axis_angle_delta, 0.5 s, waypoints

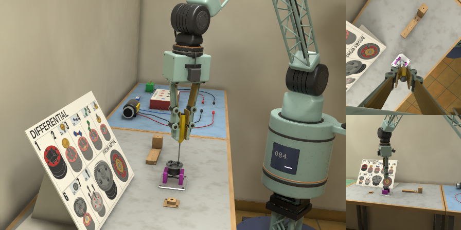R 840 -29 168, 0 0 -100, -92 40 0, 21. Base. Camera 1839 758 584, -74 -61 -28, -65 76 7

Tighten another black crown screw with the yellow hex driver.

position: 0.0 0.0 0.0; rotation: 0.00 0.00 1.00 45.8; gripper: 0.0
base: 0.0 0.0 0.0
